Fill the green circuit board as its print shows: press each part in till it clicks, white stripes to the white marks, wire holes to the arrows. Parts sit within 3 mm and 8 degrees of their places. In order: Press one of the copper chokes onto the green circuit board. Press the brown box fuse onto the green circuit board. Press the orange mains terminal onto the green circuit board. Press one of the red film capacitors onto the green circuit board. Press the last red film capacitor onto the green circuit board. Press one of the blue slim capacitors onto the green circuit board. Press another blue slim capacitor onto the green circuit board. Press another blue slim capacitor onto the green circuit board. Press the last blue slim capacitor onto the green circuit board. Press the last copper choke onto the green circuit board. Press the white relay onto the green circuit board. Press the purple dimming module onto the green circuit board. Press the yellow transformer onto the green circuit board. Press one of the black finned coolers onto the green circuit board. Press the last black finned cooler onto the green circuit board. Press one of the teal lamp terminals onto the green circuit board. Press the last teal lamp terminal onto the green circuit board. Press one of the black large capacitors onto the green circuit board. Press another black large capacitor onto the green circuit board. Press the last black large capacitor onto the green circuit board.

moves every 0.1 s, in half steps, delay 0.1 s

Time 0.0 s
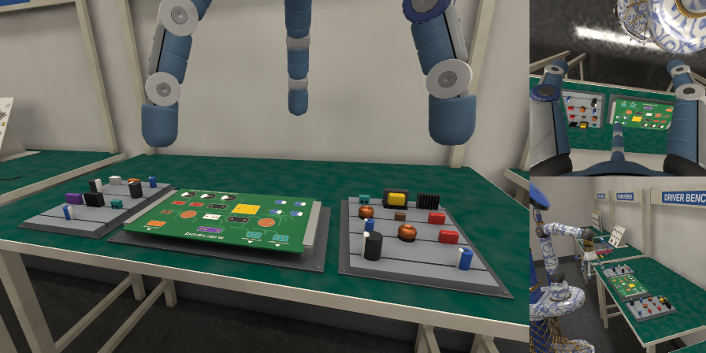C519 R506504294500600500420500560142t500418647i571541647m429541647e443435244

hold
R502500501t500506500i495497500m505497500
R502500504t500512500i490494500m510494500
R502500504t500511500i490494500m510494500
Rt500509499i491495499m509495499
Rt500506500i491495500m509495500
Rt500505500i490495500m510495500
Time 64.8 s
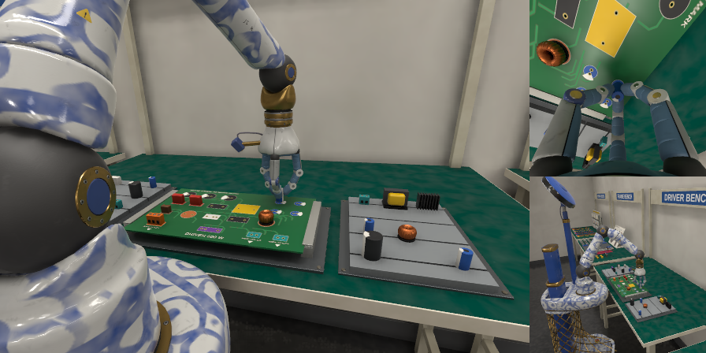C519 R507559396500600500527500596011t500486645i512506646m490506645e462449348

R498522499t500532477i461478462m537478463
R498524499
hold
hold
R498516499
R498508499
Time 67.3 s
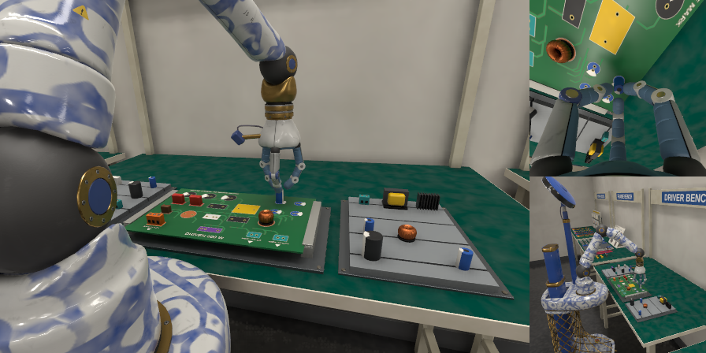C519 R508554395500600500529500596019t500483645i515509646m486509645e461447345

R579488438500558500500t500497501i502501501m497501501
R593496425499570502500m497501501e526506504
R598500421500574500500t500498501i501500500
R600506422498574499500i501500500
R595512426498570499500
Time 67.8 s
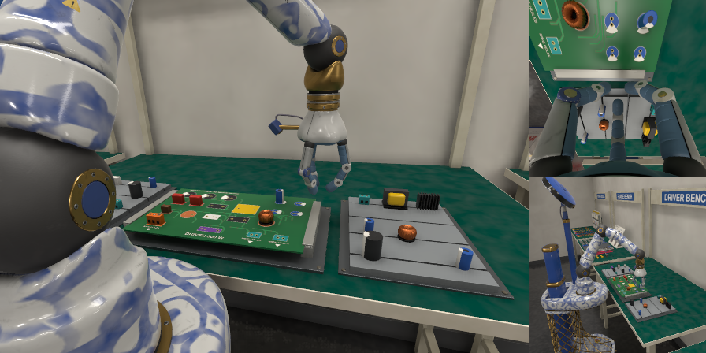C519 R530550378499600501575500566025t500480646i517510647m482511646e468447343

R574522442498556499500
R552528459501538498500
R527526479501520498500
R509518493
R500510500
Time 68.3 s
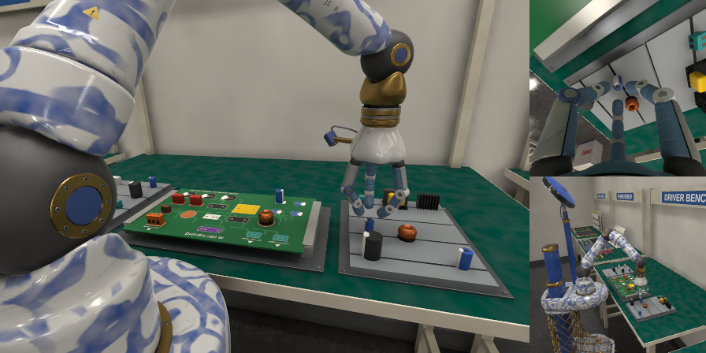C519 R547556364500600500597500525026t500479647i518510647m482511647e479453348

R498506499
hold
hold
hold
R500508500
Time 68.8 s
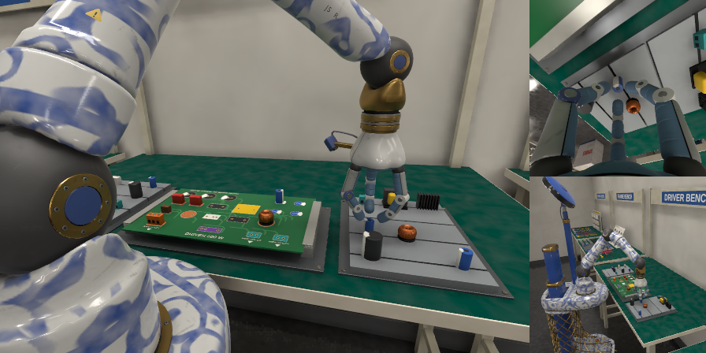C519 R547557364500600500597500525026t500479647i518510647m482511647e479453348

R500518500
R500520500
R500518500t500503500i497498500m502499500
R500514500t500505500i496497500m504497500
R500508500t500505500i495497500
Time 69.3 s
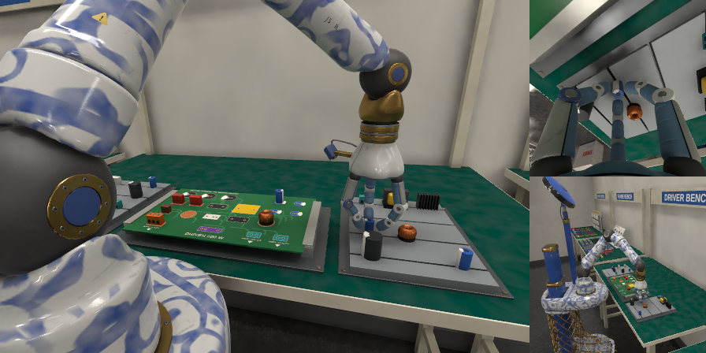C519 R547562364500600500597500525024t500481647i517510647m482510647e480455349

Rt500505500i495497500m504497500
Rt500505500i495497500m504498500
Rt500501500i499500500m505498500
Rt500504497i494496496m505497497
Rt500512493i485491490m514492491
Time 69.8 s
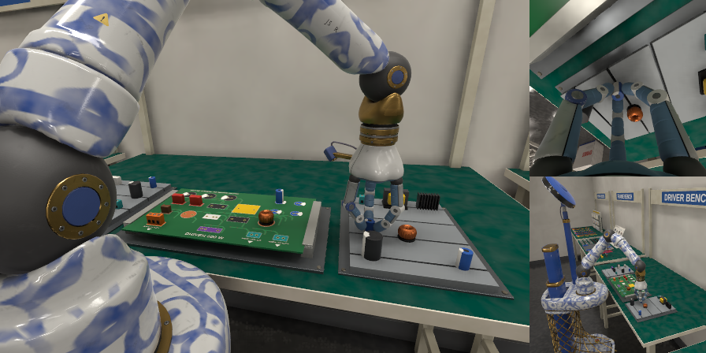C519 R547562364500600500597500526015t500485647i514508648m487508648e481455350

Rt500515492i481489488m517490489
R500498500
R500484500t500513494i483490490
R499470502500498500500
R493454503500482500500m516491490e480482486
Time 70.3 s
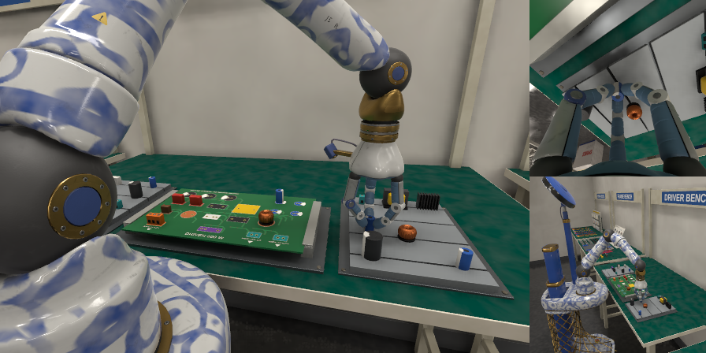C519 R547560364500600500597500526012t500486646i512507646m487507646e480455349

R487444506500464500500
R477448512500440500500t500514493i482489489m517490489
R470460515498420499500t500516492i480488487m519489488
R469478517498412499500t500517491i477487485m522488486
R468494518499410502500t500518490i476486484m523487485
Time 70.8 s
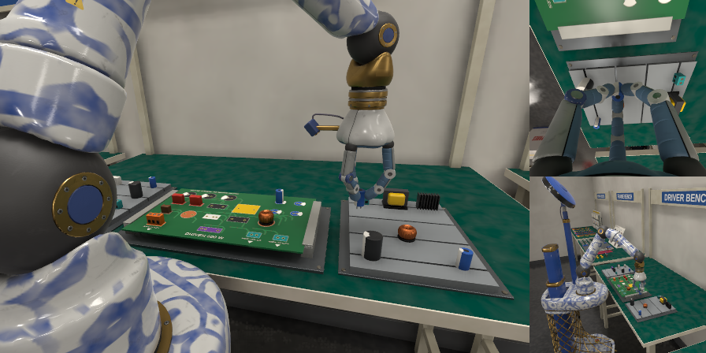C519 R542548367501600500570499571012t500487646i512507646m487507646e475448341

R468500518499408502500m523487484
R467500516500408500500
R465500516500408500500e490490485
R466498517500410500500
R466500517499408502500
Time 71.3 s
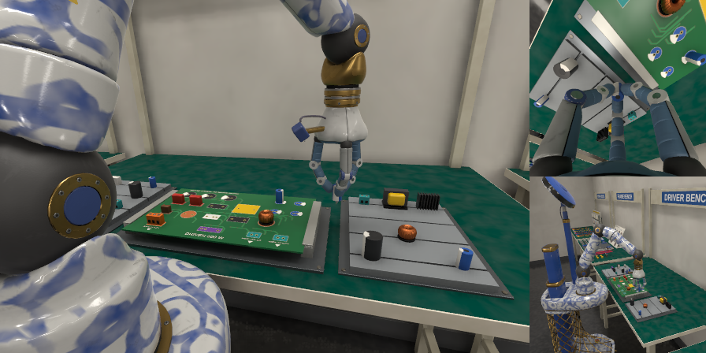C519 R532548372500600500489500599012t500487646i512507646m487507646e473444335

R469500517499408502500
R469500517500408500500
R466500517502408501500
R466498517502410501500
R466500517500408500500
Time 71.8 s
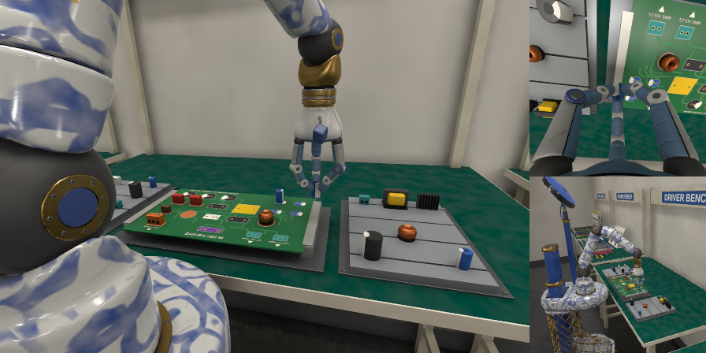C519 R523548377500600500416500554012t500487646i512507646m487507646e472442331

R466506517500410500500
R469514517500414500500
R477524512500430500500
R483530509500452500500e501506514
R491526504502474501500
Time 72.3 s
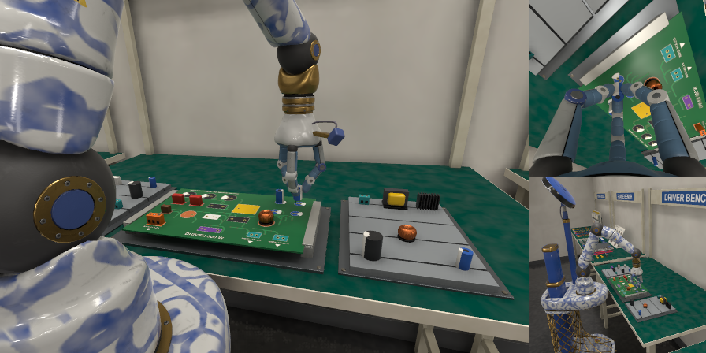C519 R516552381500600499402500481012t500487646i512507646m487507646e472442330

R495520501t500515492i480488487m520490487
R500512500500500500500t500512494i483490490m517492490
R500506500
R500502500
hold
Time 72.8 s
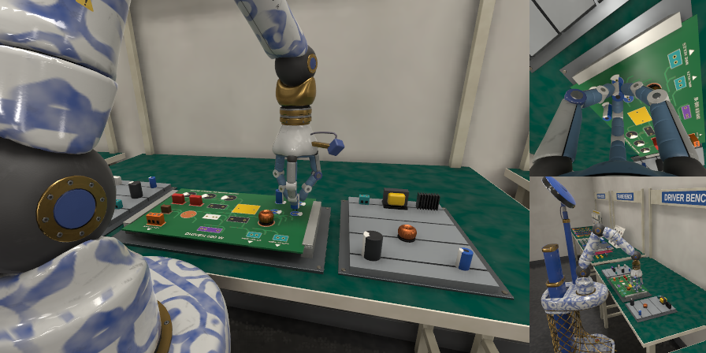C519 R515556381500600500403500474012t500486646i512507647m488507646e473443333

hold
R501502498
R501504498
R501508498
R500510500
R500508500
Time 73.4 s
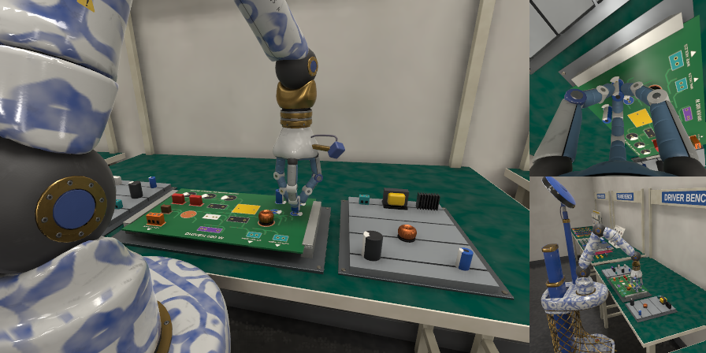C519 R515557381500600500403500474012t500486646i512507647m488507646e473443333

Rt500513493i482489488m517490489
R500504500t500515492i479488486m520489487
Rt500517490i477487484m522488485
R500504500t500518490i476487484
Rm523487484
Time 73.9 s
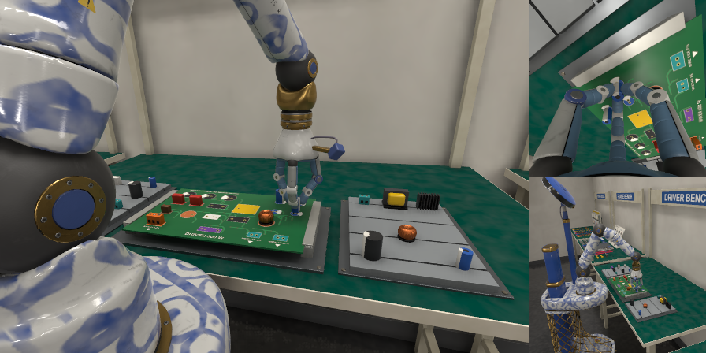C519 R515558381500600500403500474012t500487646i512507646m488507646e474444334

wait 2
R500512500t500526483i467481472m532482473
R500518500t500531478i461478463m537479464
R500522500t500532477i461478461m538478463
R500524500
R500522500
